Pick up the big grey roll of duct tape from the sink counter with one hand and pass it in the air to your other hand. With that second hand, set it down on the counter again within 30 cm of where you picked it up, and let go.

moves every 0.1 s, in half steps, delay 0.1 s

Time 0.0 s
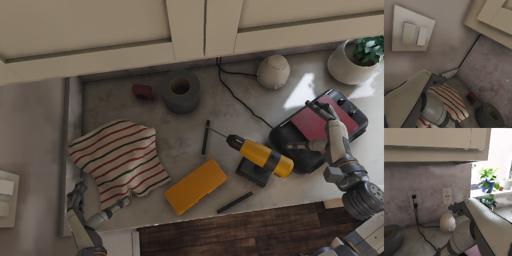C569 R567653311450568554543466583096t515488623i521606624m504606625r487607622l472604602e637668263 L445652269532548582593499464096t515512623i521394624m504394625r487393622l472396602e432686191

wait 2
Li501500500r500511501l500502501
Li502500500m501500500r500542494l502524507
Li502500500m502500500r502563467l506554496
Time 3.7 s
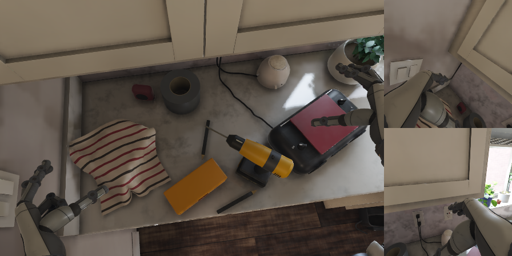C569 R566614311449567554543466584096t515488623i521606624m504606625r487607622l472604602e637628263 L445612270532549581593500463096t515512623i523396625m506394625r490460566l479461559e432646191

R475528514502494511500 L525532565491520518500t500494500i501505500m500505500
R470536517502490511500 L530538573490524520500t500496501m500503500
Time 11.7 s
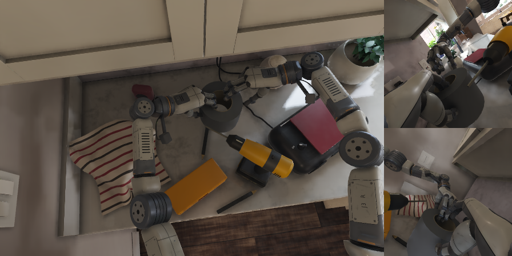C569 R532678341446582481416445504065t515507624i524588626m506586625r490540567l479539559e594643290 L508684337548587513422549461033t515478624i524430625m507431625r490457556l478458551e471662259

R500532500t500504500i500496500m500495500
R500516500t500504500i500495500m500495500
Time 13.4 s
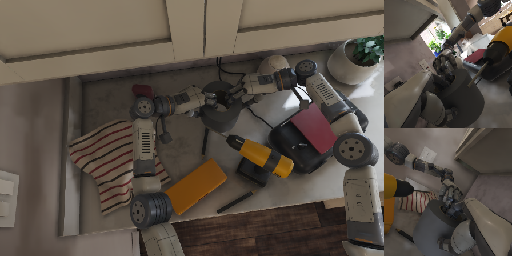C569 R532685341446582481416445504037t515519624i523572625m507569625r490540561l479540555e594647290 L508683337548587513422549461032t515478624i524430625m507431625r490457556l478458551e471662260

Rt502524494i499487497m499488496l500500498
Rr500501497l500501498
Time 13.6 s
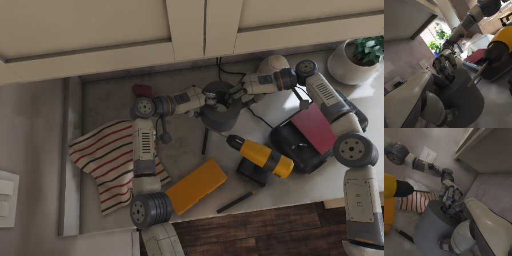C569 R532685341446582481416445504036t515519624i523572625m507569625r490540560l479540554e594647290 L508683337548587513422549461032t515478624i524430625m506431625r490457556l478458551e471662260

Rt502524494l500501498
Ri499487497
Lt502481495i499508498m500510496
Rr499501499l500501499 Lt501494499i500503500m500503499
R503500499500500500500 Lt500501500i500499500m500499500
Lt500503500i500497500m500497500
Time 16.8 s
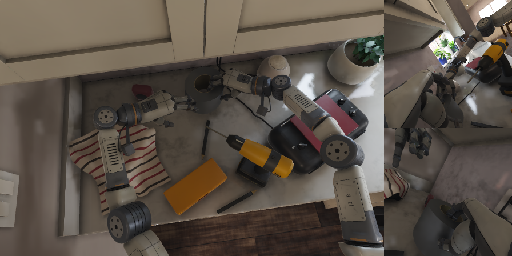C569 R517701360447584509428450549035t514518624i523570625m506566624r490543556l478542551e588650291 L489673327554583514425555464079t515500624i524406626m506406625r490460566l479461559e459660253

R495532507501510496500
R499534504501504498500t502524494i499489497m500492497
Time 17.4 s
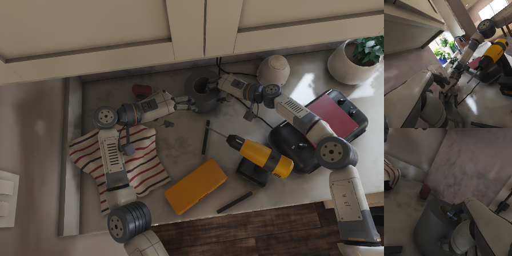C569 R516709362451586513431452554035t514518624i524570625m506566624r490543556l478542551e586655291 L489673327554583514425555464079t515500624i524406626m506406625r490460566l479461559e459660253

hold
Rt501511498i500496499m500497499
R500496500t500501500i500499500m500499500
R500494500t500498500i500502500m500502500
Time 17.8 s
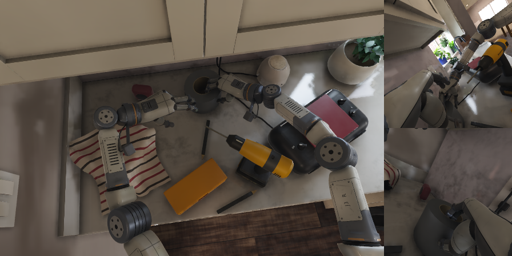C569 R516709362451586513431452554036t514517624i524570625m507566624r490543556l478542551e586655291 L489673327554583514425555464079t515500624i524406626m506406625r490460566l479461559e459660253

R500494500t500497500i500504500m500504500
R500494500t500492500i500511500m500515500r500499502l500499501
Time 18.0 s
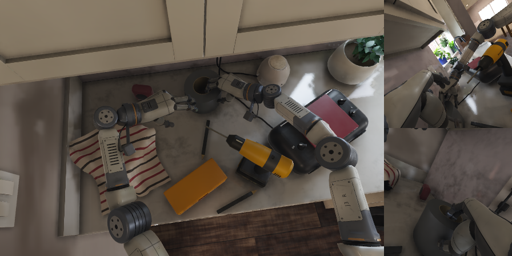C569 R516708362451586513431452554040t514515625i524571625m506567625r490543556l478542551e586654291 L489673327554583514425555464079t515500624i524406626m506406625r490460566l479461559e459660253

R500494500t501480499i500522500m500525500r500497503l501497503
R503484499t501483499i500518500m500521500r500498506l500498505
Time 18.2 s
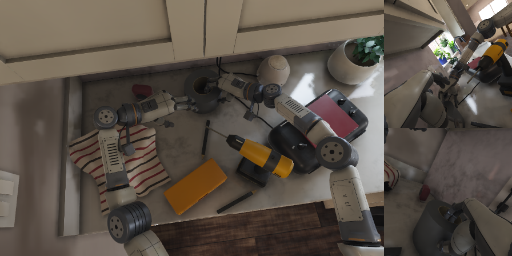C569 R516708362450586513431452554052t514510625i524578625m507576625r490542557l478541551e587654291 L489673327554583514425555464079t515500624i524406626m506406625r490460566l479461559e459660253

R503468497t501493500m500512500r500499504l500499503
R505448493l500500502
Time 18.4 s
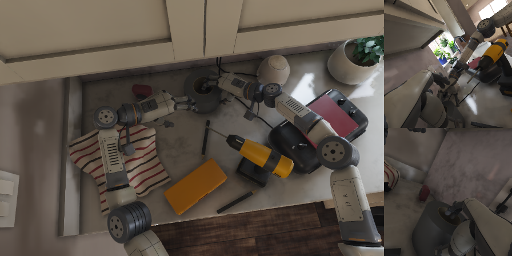C569 R516706362451586513431452554076t515499624i524590626m507589625r490540559l478539554e587653291 L489673327554583514425555464079t515500624i524406626m506406625r490460566l479461559e459660253

R511434489i500501500r500500502l500501503
R522430481503500503500t500502500
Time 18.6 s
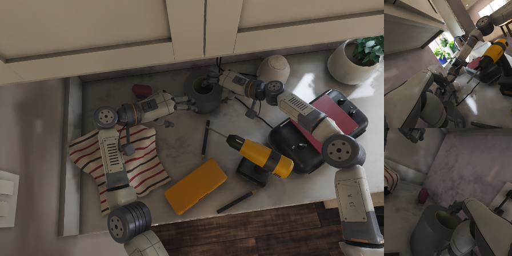C569 R516701362450586513431452554079t515498624i524593625m507593625r490540561l478539555e589648291 L489673327554583514425555464079t515500624i524406626m506406625r490460566l479461559e459660253

R532436472505500508500r500500502
R541448464507500511500r500500502l501500501
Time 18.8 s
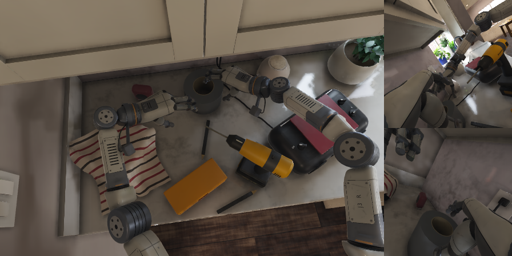C569 R518693360450585514431451554078t515500625i524593625m507593625r490540563l478540557e594642290 L489673327554583514425555464079t515500624i524406626m506406625r490460566l479461559e459660253

R546460462507500511500r500500502
R541474466507498509500r500500502
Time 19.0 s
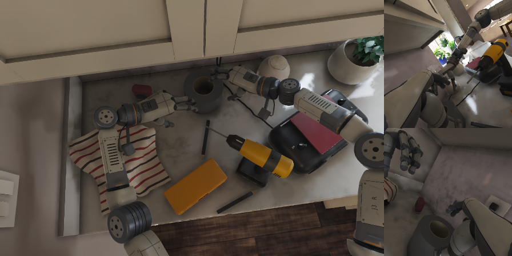C569 R524686355446582517434446552078t515500624i524593625m507593625r490540564l478540558e608638286 L489673327554583514425555464079t515500624i524406626m506406625r490460566l479461559e459660253

R530484473506498507500l500499501
R514494486r500500501
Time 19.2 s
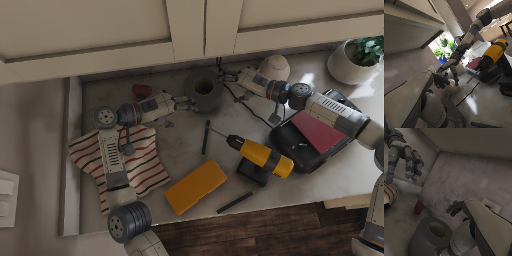C569 R528683352443580519436442550078t515500624i524593625m507593625r490540565l479540559e614639284 L489672327554583514425555464079t515500624i524406626m506406625r490460566l479461559e459660253

R504498495499500502500
hold
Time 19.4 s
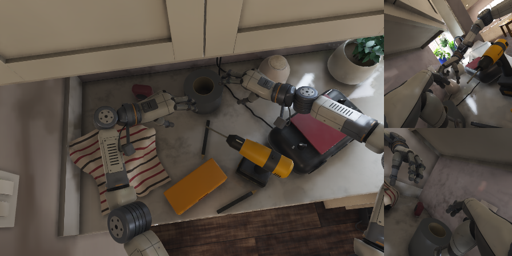C569 R529683351442579520436441550078t515500624i524593625m507593625r490540566l478539559e615639284 L489673327554583514425555464079t515500624i524406626m506406625r490460566l479461559e459660253

hold
hold
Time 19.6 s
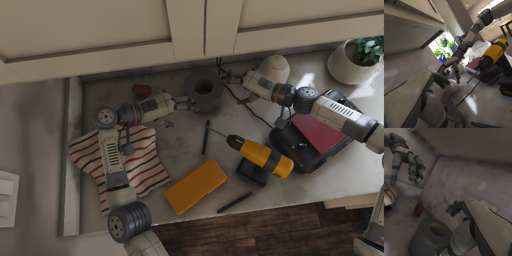C569 R529683351442579520437441550078t515500624i524593625m507593625r490540566l478539559e615639284 L489673327554583514425555464079t515500624i524406626m506406625r490460566l479461559e459660253

hold
hold
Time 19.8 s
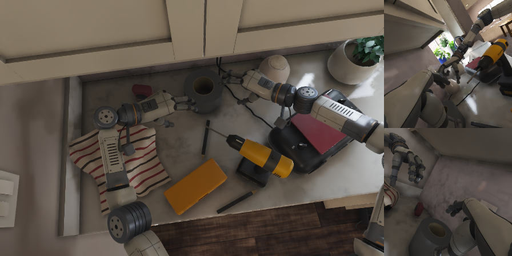C569 R529683351442579519437441550078t515500624i524593625m507593625r490540566l478539559e615639284 L489673327554583514425555464079t515500624i524406626m506406625r490460566l479461559e459660253

hold
hold
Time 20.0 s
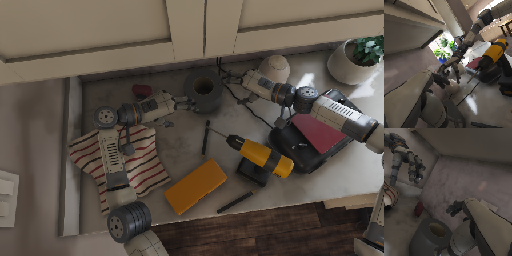C569 R529683351442579519437441550078t515500624i524593625m507593625r490540566l478539559e615639284 L489673327554583514425555464079t515500624i524406626m506406625r490460566l479461559e459660253

hold
hold
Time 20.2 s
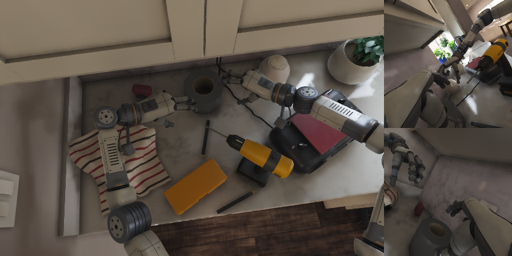C569 R529683351442579519437441550078t515500624i524593625m507593625r490540566l478539559e615639284 L489673327554583514425555464079t515500624i524406626m506406625r490460566l479461559e459660253

done
